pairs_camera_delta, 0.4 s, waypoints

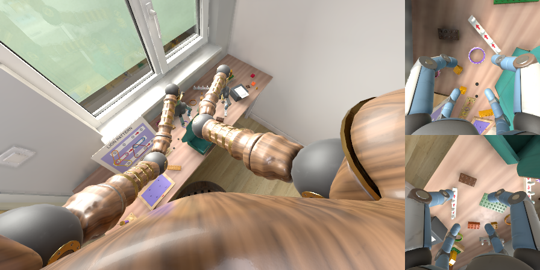R 123 -249 1093, 0 43 90, -76 -59 28, 112, tips 0 -71 179, 60 0 179, 0 61 179, -61 0 179. L -171 -127 1058, -1 43 90, 91 -38 19, 111, tips 0 71 179, 60 0 179, 0 -60 179, -60 0 179. Base. Camera 1795, 0 -43 -90

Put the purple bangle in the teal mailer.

R: position x=-52 y=+16 z=+33 rotation rx=+0.4 ry=+2.8 rz=+5.9 grip=-24 thumb thumb_x=+0 thumb_y=+15 thumb_z=+0 index index_x=-8 index_y=+0 index_z=-1 middle middle_x=+0 middle_y=-8 middle_z=-1 ring ring_x=+8 ring_y=+0 ring_z=-1 | L: position x=+26 y=-3 z=+25 rotation rx=+0.5 ry=-0.8 rz=-2.4 grip=-21 thumb thumb_x=+0 thumb_y=-12 thumb_z=+0 index index_x=-9 index_y=+0 index_z=+0 middle middle_x=+0 middle_y=+9 middle_z=+0 ring ring_x=+8 ring_y=+0 ring_z=+0
